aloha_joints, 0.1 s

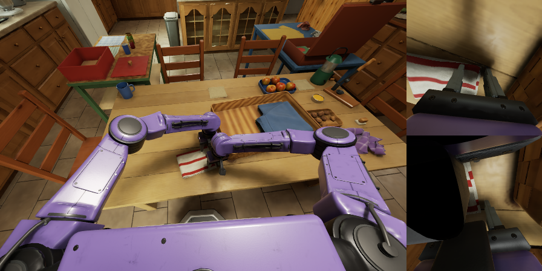R joints 77 38 74 113 -88 -79 88, 399 -78 19, 3 10 -99, 24 -97 -9, 46. L joints 87 -5 60 61 -52 -82 -80, 498 -46 18, -8 8 -99, 23 -97 -10, 46. Torso joints 745. Base. Camera 122 -5 689, 57 -4 -82, -6 -100 0
[1.524, -0.088, 1.048, 1.066, -0.901, -1.425, -1.401, 0.48, 1.338, 0.667, 1.297, 1.972, -1.537, -1.381, 1.540, 0.49, 0.745, 0.000, 0.000, 0.000]

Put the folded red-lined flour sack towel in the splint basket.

[1.512, -0.095, 1.044, 1.052, -0.908, -1.417, -1.408, 0.48, 1.332, 0.662, 1.292, 1.963, -1.547, -1.371, 1.537, 0.49, 0.745, 0.000, 0.000, 0.000]
